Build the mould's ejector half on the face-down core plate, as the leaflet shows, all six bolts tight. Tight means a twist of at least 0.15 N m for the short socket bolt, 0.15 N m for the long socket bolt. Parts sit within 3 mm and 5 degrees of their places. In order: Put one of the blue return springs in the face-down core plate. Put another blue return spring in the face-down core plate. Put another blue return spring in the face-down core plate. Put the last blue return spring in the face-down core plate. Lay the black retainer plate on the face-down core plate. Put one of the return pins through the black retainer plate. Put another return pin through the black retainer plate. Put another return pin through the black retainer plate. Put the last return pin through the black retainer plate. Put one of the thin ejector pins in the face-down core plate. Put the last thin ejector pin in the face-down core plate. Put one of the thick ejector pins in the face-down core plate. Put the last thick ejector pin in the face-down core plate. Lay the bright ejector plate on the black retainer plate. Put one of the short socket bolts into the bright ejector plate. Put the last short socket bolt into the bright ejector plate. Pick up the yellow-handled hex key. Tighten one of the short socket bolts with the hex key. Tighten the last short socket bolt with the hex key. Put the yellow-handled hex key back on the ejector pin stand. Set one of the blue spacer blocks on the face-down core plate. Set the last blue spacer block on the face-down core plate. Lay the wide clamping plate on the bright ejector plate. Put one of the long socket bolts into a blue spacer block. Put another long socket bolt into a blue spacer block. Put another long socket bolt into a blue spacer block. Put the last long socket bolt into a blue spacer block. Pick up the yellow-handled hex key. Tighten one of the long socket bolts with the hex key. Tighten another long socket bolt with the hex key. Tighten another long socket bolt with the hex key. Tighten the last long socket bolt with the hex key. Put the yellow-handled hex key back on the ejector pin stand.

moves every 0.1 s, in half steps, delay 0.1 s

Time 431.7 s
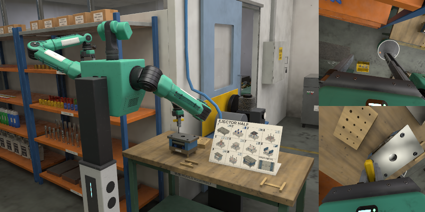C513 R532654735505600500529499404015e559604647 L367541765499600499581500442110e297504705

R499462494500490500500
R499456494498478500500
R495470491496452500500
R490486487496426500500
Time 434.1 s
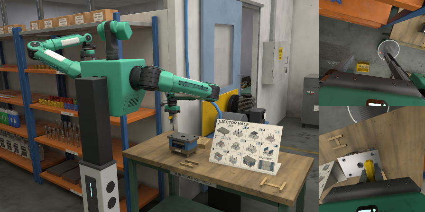C513 R519643721500600496421502562015e573576648 L367541765499600499581500442110e297504705

R492496487500426504500
R495498489500436502500
R495504491500448502500
R495510493500462502500
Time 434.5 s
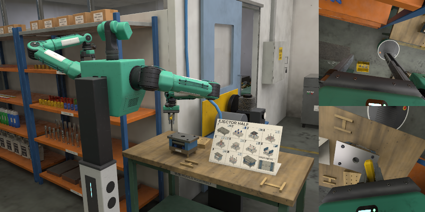C513 R518643719500600496401500513015e574573648 L367541765499600499581500442110e297504705

R497514494500478502500
R500516496500490500500
R500512496
R500506496
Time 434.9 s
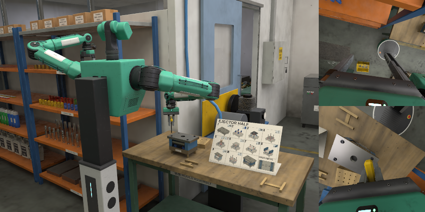C513 R517646718499600496400499498015e574573648 L367541765499600499581500442110e297504705

hold
R502500498
hold
hold
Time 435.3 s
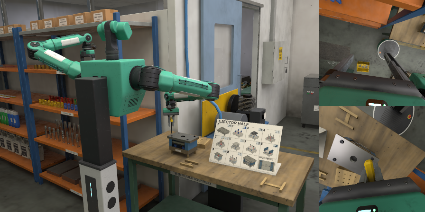C513 R517647718499600496400499498015e574574648 L367541765499600499581500442110e297504705

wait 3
R500504496500494500500
R500510496500488500500
R500514496500486500500
R500512498500490500500
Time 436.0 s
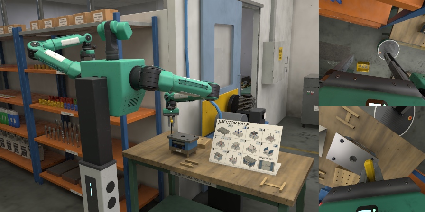C513 R517648718500600496400499494015e573574649 L367541765499600499581500442110e297504705

R500506498500494500500
hold
hold
R502498496
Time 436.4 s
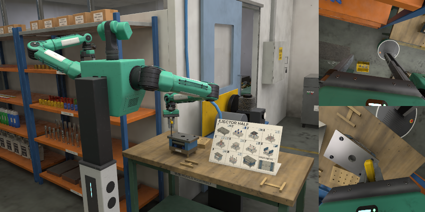C513 R517650718500600495401499489015e573575649 L367541765499600499581500442110e297504705

R502500496
R500502498
R500504498
R500506498
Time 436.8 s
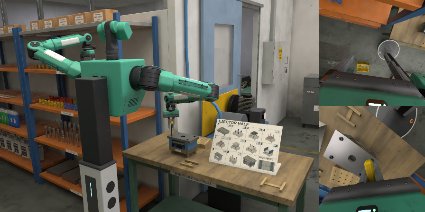C513 R517651718500600495401499489015e573575649 L367541765499600499581500442110e297504705

R500506496500502500500
R500504496500516500500
R500502496500536500500
R498500498500568500500
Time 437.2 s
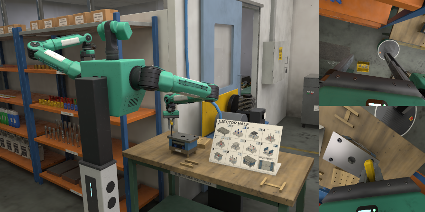C513 R517652718500600495400500498015e573576649 L367541765499600499581500442110e297504705

R498498498500598500500
R498498498502614502500
R498498498502616502500
R498498500500618500500
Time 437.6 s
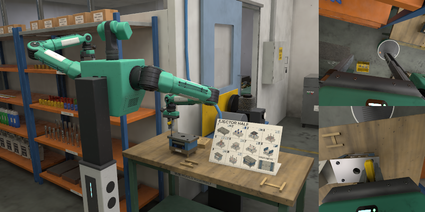C513 R516652718497600497424499565015e572581646 L367541765499600499581500442110e297504705

R498498500500616502500
R500498500500614502500
R500498500500616502500
R502498500500616500500
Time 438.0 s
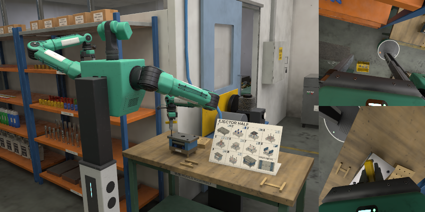C513 R516652719496600501502499600015e571587642 L367541765499600499581500442110e297504705

R502498500500616500500
R502498500500616500500
R502498500500616500500
R504498498500616500500
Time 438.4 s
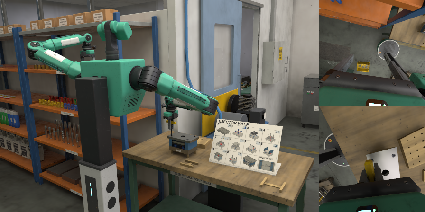C513 R516652719498600503578499562015e569594640 L366541765499600499581500442110e297504705

R504498498500616502500e477542489
R504498498500614500500
R504500496500616500500
R504500496500616500500
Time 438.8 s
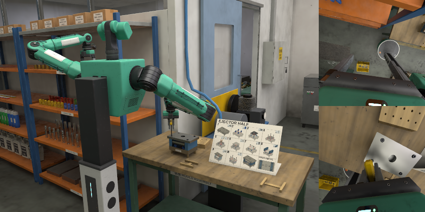C513 R517652720502600503598499480015e564602638 L367541765499600499581500442110e297504705

R503500494500618500500
R501500494500616500500e474532499
R501500494500616500500e488514503
R501500494500616500500e497500506
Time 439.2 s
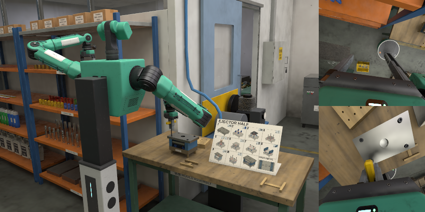C513 R518652719505600501547499411015e558610637 L366541765499600499581500442110e297504705

R501500494500616502500e501494506
R499500494500618500500e492508503
R499500494500608500500
R499500494500568500500
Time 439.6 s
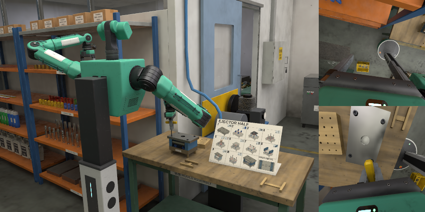C513 R518653718504600498462499407015e557611637 L367541765499600499581500442110e297504706

hold
R500500496500504500500
hold
hold
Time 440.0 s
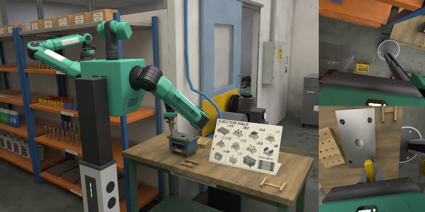C513 R517653718503600497444500417015e555614637 L367541765499600499581500442110e297504705

R502496498500486500500
R502494498500474500500
R502490498498478500500
R502488498500478500500
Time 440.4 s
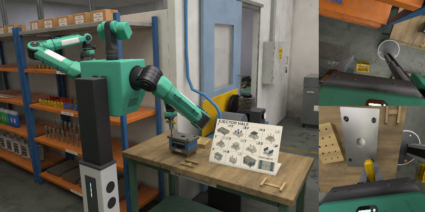C513 R518652718504600497455499411015e556613637 L367541765499600499581500442110e297504705

R502492498500446500500
R502494500500408500500
R500496502500390500500
R500498500500386500500
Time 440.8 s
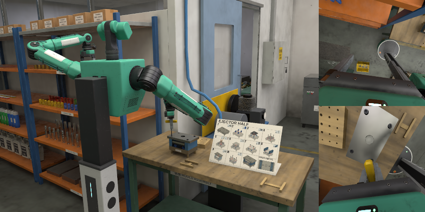C513 R518651719505600499503498400015e559608638 L367541765499600499581500442110e297504705

R500498500500384500500
R498496500500386502500
R496498500500386502500
R498498498500386500500
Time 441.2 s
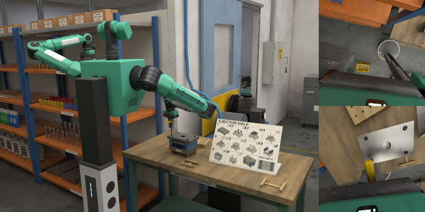C513 R518651719504600502578498438015e565599640 L367541765499600499581500442110e297504705

R498498498502386500500
R498498498500384502500
R498498496500386500500
R498498496500388500500
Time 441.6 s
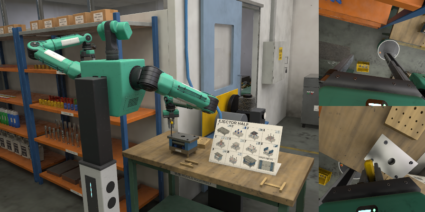C513 R517651720500600504598499520015e569591641 L367541765499600499581500442110e297504705

R495498494500386500500
R498498496500386500500
R499498494500384500500
R499498494500388502500
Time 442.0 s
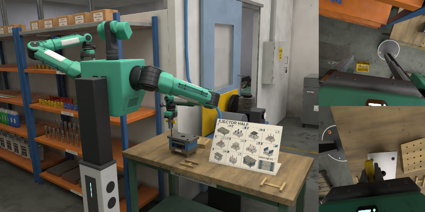C513 R516651719498600502549499587015e572585643 L367541765499600499581500442110e297504705

R499498494500386502500
R499498494500386500500
R499498494500386500500e504468518
R501496494500388500500
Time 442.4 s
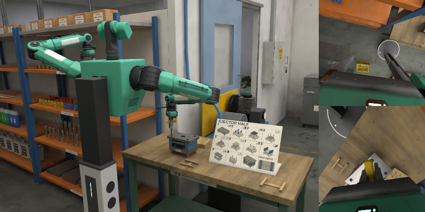C513 R516651719496600499465499594015e573579646 L367541765499600499581500442110e297504705

R503498494500386500500
R503498494500386500500
R506498495500384500500
R504498498500392500500
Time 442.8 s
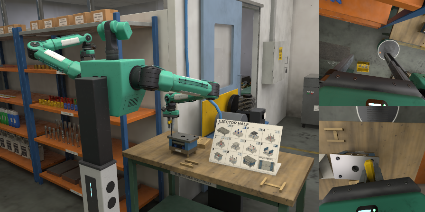C513 R517651718498600496406499535015e574573649 L367541765499600499581500442110e297504705

R502498498500434500500
R502498498500476500500
R502498496
R500498496502500500500
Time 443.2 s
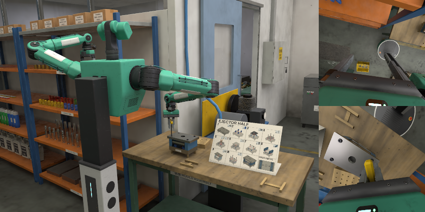C513 R517651718499600495400499494015e574570651 L366541765499600499581500442110e297504705

hold
hold
R502502498
R502504498
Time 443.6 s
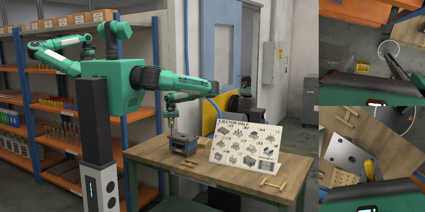C513 R517651718500600496400499494015e574570651 L367541765499600499581500442110e297504705

R500506496
R500506496500502500500
R500504498500516500500
R500502498500534500500
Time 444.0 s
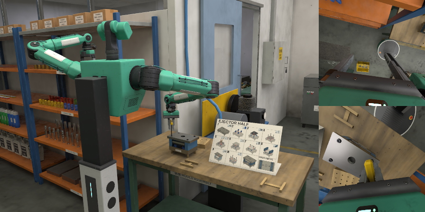C513 R517652718499600496400499496015e573571651 L367541765499600499581500442110e297504705

R498500498500568500500
R498498498500598500500
R498498498500610500500
R498498498500614502500
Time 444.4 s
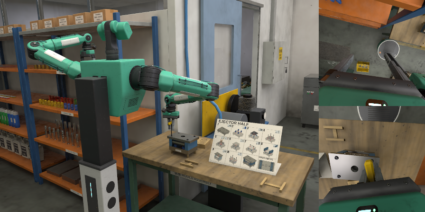C513 R517653718498600496414500551015e573574649 L367541765499600499581500442110e297504705

R498498500502616500500
R498498500500614500500
R500498500500616502500
R500498500500614502500e497522488
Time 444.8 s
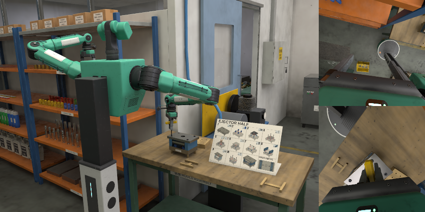C513 R516653719496600500484500599015e573580646 L367541765499600499581500442110e297504705

R502498500500616500500
R502498500500616500500
R504498500500614500500
R504498500500614500500
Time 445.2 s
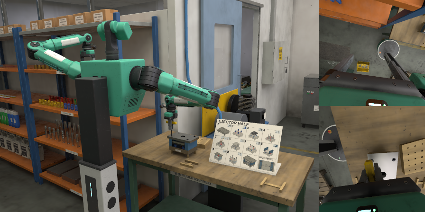C513 R516653719498600503565499576015e572585643 L366541765499600499581500442110e297504705

R504500498500614500500
R504500498500614500500
R504500496500616500500
R504500496500614500500
